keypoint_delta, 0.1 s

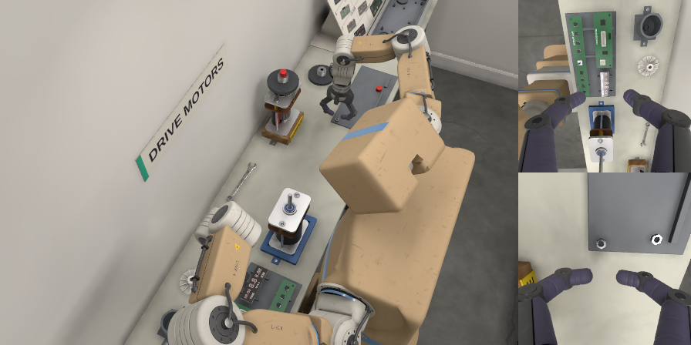R 228 1336 1128, 1 100 -2, 89 -1 -45, 25, tips 0 -21 130, 0 20 130. L -112 1072 431, 0 100 0, -90 0 44, 46, tips 0 31 146, 0 -31 146. Base. Camera 1388, -3 83 56, 100 4 0

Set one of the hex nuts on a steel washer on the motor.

R505512521495499505503501502t500500500i500499500 L500500500495500502503500498i500500500 B500500500
